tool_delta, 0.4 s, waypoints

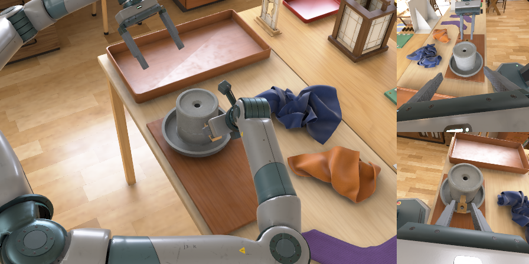R 52 970 876, -28 79 54, 89 0 46, 48. L -104 897 1107, 50 67 -54, -73 0 -68, 128. Camera 1115, 0 75 66, 100 0 0

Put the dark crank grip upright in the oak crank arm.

R456519422481508523494 L500500500
